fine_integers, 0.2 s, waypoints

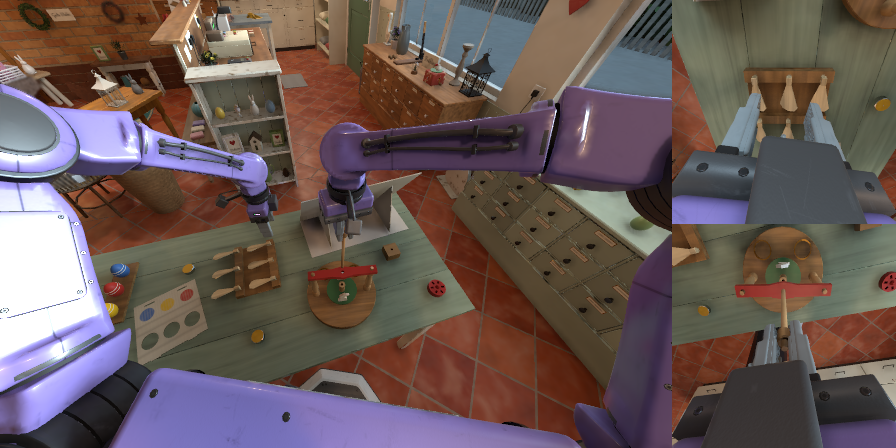R 425 32 1123, 0 0 -100, 41 -91 0, 14. L 519 272 990, 0 0 -100, -97 -24 0, 50. Base. Camera 125 11 1530, 62 8 -78, 13 -99 0
42474,3184,112298,30719,6520,-31,1447,51885,27185,98988,-24738,19361,-38,5045,0,0,0

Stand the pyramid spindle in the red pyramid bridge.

41915,2967,111586,30742,6501,-27,0,51898,27143,98989,-24737,19359,-31,5045,0,0,-3
